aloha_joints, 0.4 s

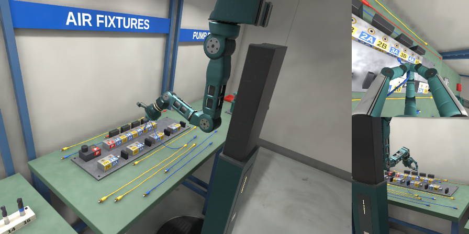R joints 4 -10 116 21 -71 72, 471 -35 159, 63 -37 -68, -14 -92 37, 0, tips 0 -9 154, 5 3 153, -8 4 154. Torso joints 832. Base. Camera -325 875 730, 50 -76 -41, -80 -59 12
[0.061, -0.172, 2.025, 0.370, -1.246, 1.256, 0.00, 0.000, -0.009, 0.154, 0.005, 0.003, 0.153, -0.008, 0.004, 0.154, 0.832, 0.000, 0.000, 0.000]

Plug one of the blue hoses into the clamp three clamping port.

[0.444, -0.018, 1.938, 0.526, -1.457, 1.029, 0.00, 0.000, 0.003, 0.148, -0.006, -0.003, 0.147, 0.005, -0.002, 0.147, 0.832, 0.000, 0.000, 0.000]
